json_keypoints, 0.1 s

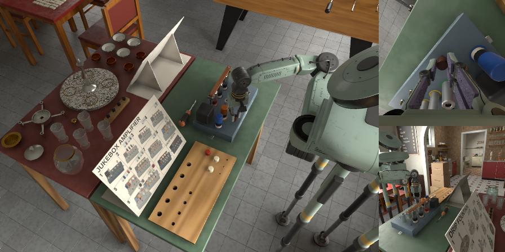R 548 -121 77, 0 -1 -100, 76 65 -1, 20. Base. Camera 303 780 1189, 29 -53 -79, -89 -46 -2
{"arm": {"points": [547.9, -119.4, 197.4, 532.2, -133.7, 77.6, 563.0, -107.5, 77.2]}, "base": [0.0, 0.0, 0.000]}

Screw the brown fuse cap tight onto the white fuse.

{"arm": {"points": [547.4, -120.0, 195.4, 533.6, -122.6, 75.3, 563.1, -117.2, 75.5]}}
